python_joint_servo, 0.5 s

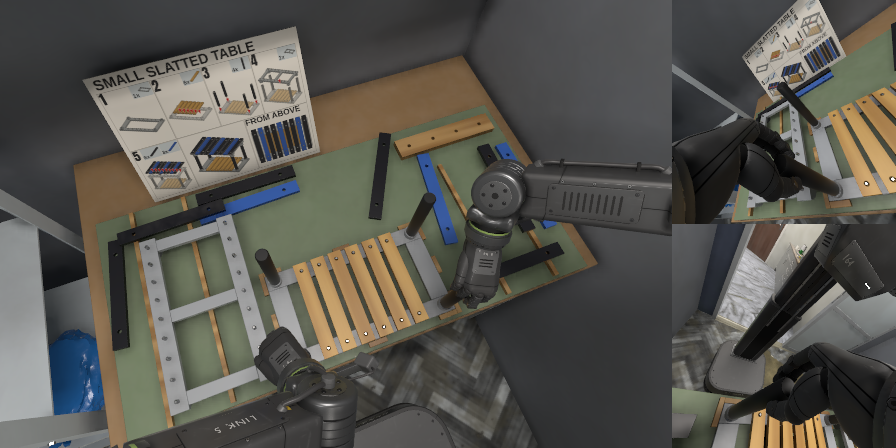R joints 102 37 -126 89 137 -78 -120, 439 -179 199, 0 0 -100, -90 44 0, 20, tips 12 20 105, 21 52 106, 5 53 105, -8 34 56, -18 32 50. L joints 111 32 -133 130 49 -75 130, 445 140 200, 0 0 -100, -93 -37 0, 20, tips 13 -19 105, 20 -52 106, 5 -52 106, -8 -34 55, -18 -33 50. Torso joints 852. Base. Camera 380 102 847, 35 -15 -92, -35 -94 2
right.servo_j([1.781, 0.652, -2.197, 1.557, 2.392, -1.353, -2.102])
right.gripper.move(0.020)
right.move_thumb(0.012, 0.020, 0.105)
right.move_index(0.021, 0.052, 0.106)
right.move_middle(0.005, 0.053, 0.105)
right.move_ring(-0.008, 0.034, 0.056)
right.move_little(-0.018, 0.032, 0.050)
left.servo_j([1.931, 0.550, -2.323, 2.263, 0.861, -1.313, 2.277])
left.gripper.move(0.020)
left.move_thumb(0.013, -0.019, 0.105)
left.move_index(0.020, -0.052, 0.106)
left.move_middle(0.005, -0.052, 0.106)
left.move_ring(-0.008, -0.034, 0.055)
left.move_little(-0.018, -0.033, 0.050)
torso.move(0.852)
base.move(0.000, 0.000, 0.000)

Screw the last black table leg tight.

right.servo_j([1.815, 1.003, -2.195, 1.901, 2.189, -0.713, -1.090])
right.gripper.move(0.002)
right.move_thumb(0.015, 0.043, 0.097)
right.move_index(0.018, 0.041, 0.101)
right.move_middle(0.004, 0.041, 0.100)
right.move_ring(-0.008, 0.034, 0.052)
right.move_little(-0.018, 0.033, 0.047)
left.servo_j([1.897, 0.930, -2.301, 2.200, 0.928, -0.567, 0.847])
left.gripper.move(0.003)
left.move_thumb(0.015, -0.042, 0.098)
left.move_index(0.018, -0.040, 0.101)
left.move_middle(0.005, -0.042, 0.101)
left.move_ring(-0.008, -0.034, 0.052)
left.move_little(-0.017, -0.033, 0.046)
